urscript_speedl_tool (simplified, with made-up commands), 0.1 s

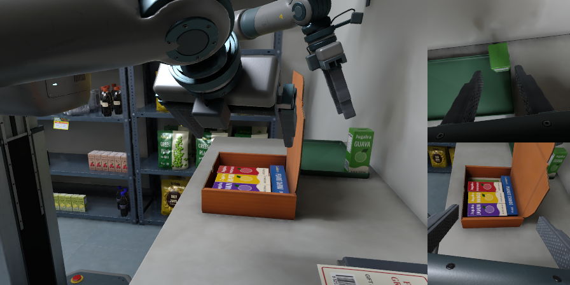R 42 118 453, 27 58 77, 94 0 -33, 128. L 323 139 754, 40 92 -5, -12 0 -99, 53. Base. Camera 1166, 0 28 96, 100 0 0

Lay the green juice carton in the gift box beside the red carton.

right: speedl(in_tool([0.000, 0.000, 0.000, 0.00, 0.00, 0.00]), a=5)
right: rq_move(0)
left: speedl(in_tool([0.000, 0.000, 0.000, 0.00, 0.00, 0.00]), a=5)
left: rq_move(150)
set_base([0.000, 0.000, 0.00])
